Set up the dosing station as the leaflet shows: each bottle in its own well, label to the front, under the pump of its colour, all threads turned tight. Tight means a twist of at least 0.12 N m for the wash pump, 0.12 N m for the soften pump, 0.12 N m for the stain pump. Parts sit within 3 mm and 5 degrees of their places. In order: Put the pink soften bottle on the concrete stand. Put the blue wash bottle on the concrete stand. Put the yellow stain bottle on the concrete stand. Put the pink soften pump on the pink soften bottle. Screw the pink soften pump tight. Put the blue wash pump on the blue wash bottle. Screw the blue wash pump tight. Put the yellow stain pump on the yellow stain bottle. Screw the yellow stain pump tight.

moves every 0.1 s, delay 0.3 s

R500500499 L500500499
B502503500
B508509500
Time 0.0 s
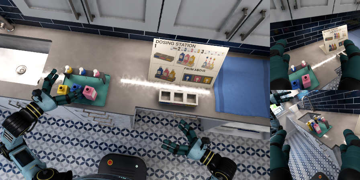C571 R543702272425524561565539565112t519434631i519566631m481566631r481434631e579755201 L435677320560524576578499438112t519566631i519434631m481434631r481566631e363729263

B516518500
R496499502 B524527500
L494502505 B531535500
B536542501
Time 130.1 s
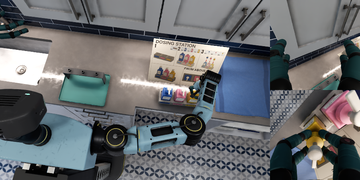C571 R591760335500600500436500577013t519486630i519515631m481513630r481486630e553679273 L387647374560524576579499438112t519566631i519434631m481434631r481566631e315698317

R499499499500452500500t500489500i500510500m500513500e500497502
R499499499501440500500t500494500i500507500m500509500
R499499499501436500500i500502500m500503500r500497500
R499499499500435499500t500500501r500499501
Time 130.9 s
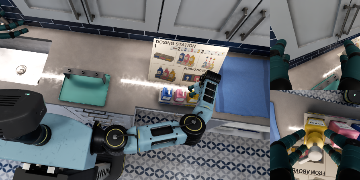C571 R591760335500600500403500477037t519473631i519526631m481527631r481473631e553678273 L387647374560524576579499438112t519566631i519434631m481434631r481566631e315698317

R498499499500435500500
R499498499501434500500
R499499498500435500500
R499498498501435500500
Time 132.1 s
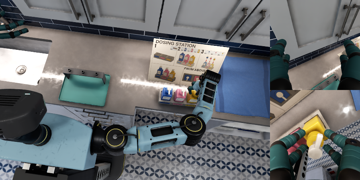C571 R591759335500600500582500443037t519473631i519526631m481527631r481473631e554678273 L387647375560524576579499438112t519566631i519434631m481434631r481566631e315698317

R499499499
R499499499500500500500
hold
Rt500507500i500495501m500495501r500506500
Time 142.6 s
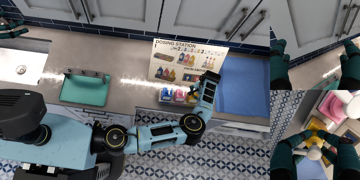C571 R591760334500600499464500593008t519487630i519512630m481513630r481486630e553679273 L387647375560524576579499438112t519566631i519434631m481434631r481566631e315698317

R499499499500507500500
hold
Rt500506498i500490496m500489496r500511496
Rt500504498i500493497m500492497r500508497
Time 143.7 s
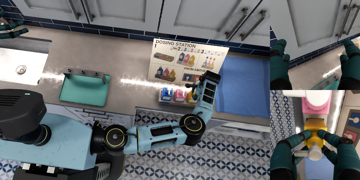C571 R591760334500600500509500600011t519485630i519513630m481516631r481484631e553679273 L387647374560524576579499438112t519566631i519434631m481434631r481566631e315698317

R499499499i500507500m500506500r500495500
Rt500498500
R499497499m500499500
R499484499i500499500
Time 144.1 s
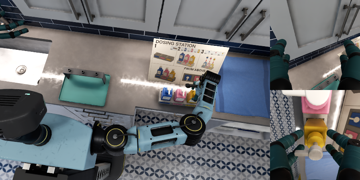C571 R591761334500600500510500600051t519468631i519535631m481535631r481466631e553679273 L387647375560524576579499438112t519566631i519434631m481434631r481566631e315698317

R499470499
R500457498
R502452498501498499500
R512453496502494495500
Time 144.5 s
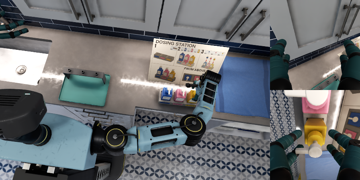C571 R591758335500600500509500600052t519466631i519535631m481534631r481466631e554678272 L387647375560524576579499438112t519566631i519434631m481434631r481566631e315698317

R523457495503488490500
R539462493505480483500
R552465490506474477500
R558468489505472473500
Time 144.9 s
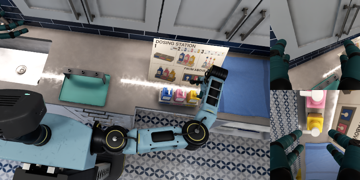C571 R595740334505600503503497600052t519466631i519534631m481534631r481466631e554675266 L387647374560524576579499438112t519566631i519434631m481434631r481566631e315698317

R558471489503472471500
R550476491501476474500
R539481492500482479500
R523488495500489486500
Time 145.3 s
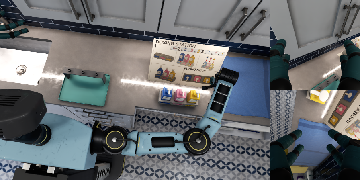C571 R615729331531594514470495595052t519466631i519534631m481534631r481466631e554675260 L387647374560524576578499438112t519566631i519434631m481434631r481566631e315698317

R511494497
hold
hold
hold
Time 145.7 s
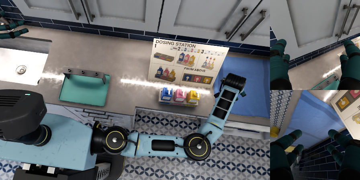C571 R626724329545587521454502589052t519466631i519534631m481534631r481466631e554675257 L387647375560524576579499438112t519566631i519434631m481434631r481566631e315698317

hold
hold
hold
hold
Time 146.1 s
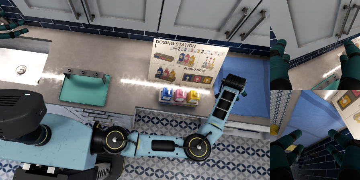C571 R626724329545587521454503589052t519466631i519534631m481534631r481466631e554675257 L387647374560524576579499438112t519566631i519434631m481434631r481566631e315698317

hold
hold
hold
hold
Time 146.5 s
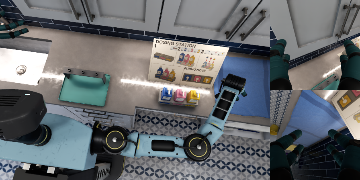C571 R626724329545587521454503589052t519466631i519534631m481534631r481466631e554675257 L387647374560524576579499438112t519566631i519434631m481434631r481566631e315698317

done
